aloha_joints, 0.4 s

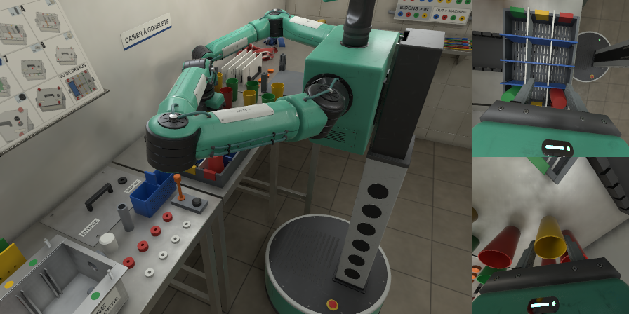R joints 93 21 -101 86 -98 83 -77, 665 -78 938, 17 -12 -98, 60 80 1, 58. L joints 110 62 -103 130 -74 72 -27, 434 204 1037, 1 -28 -96, -100 4 -2, 64. Torso joints 625. Base. Camera -105 993 1618, 40 -68 -61, -88 -48 -4
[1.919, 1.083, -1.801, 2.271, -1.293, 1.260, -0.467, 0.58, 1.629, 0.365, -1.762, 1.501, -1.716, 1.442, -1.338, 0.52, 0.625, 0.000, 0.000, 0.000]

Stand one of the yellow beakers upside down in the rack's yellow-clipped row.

[1.814, 1.155, -1.724, 2.225, -1.146, 1.050, -0.622, 0.58, 1.649, 0.368, -1.750, 1.504, -1.698, 1.463, -1.345, 0.45, 0.625, 0.000, 0.000, 0.000]
